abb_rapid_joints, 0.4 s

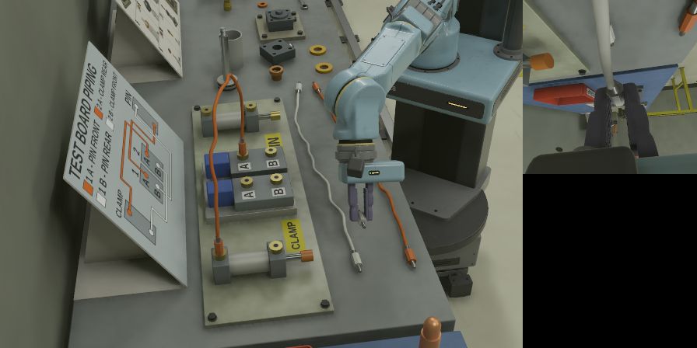R joints -16 70 -34 26 32 69 120, 859 176 97, 49 29 -82, -60 80 -7, 12. Torso joints 456. Base. Camera 1678 540 909, -64 -44 -63, -53 85 -5
MoveAbsJ [-16.2,69.6,-34.4,25.6,31.7,69.5,119.5], vmax, fine, tool0;
g_MoveTo 12.4;
Set_torso [456.0];
Set_base [0.0,0.0,0.0];

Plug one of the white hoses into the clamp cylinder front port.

MoveAbsJ [-11.9,68.8,-28.2,25.7,35.0,56.3,96.0], vmax, fine, tool0;
g_MoveTo 0.0;
